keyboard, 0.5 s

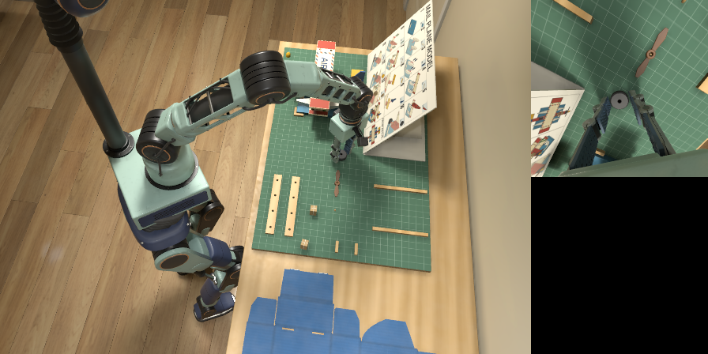R 222 1280 824, -1 100 0, -80 -1 -60, 40. Base. Camera 2176, -1 87 50, 100 1 0

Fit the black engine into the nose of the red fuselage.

> a3 r12 x15
